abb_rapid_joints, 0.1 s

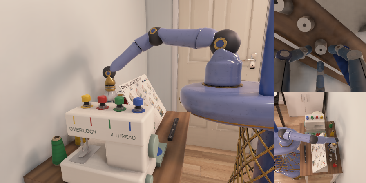R joints 25 75 37 68 -48 51 -74, 632 -52 57, 0 0 -100, -8 100 0, 42, tips 0 -29 146, 25 14 146, -25 14 147. Torso joints 593. Base. Camera 161 794 414, 33 -92 -23, -94 -33 -4
MoveAbsJ [24.7,75.1,36.6,68.2,-47.8,51.4,-74.2], vmax, fine, tool0;
g_MoveTo 41.5;
Set_thumb [0.0,-28.9,146.4];
Set_index [24.5,14.1,146.4];
Set_middle [-25.3,14.4,146.7];
Set_torso [593.5];
Set_base [0.0,0.0,0.0];

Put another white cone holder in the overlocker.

MoveAbsJ [24.7,75.3,36.4,68.3,-47.9,51.0,-74.1], vmax, fine, tool0;
g_MoveTo 41.3;
Set_thumb [0.0,-28.2,146.4];
Set_index [24.6,14.1,146.4];
Set_middle [-24.9,13.8,146.7];
